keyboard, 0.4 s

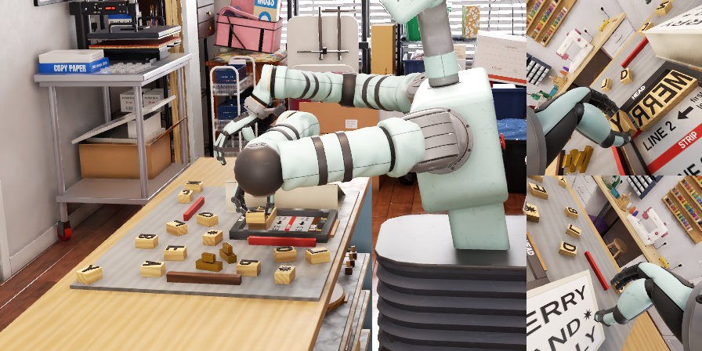R -79 498 2008, 0 100 0, -99 0 -14, 52, tips 13 7 104, 18 72 105, 3 72 106. L -36 552 1775, 0 100 0, 98 0 -20, 35, tips 12 -13 104, 18 -61 105, 3 -61 105. Base. Camera 617, -1 26 97, 100 3 0

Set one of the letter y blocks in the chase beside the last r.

L> a2 f9 w2 k1 e1 x14
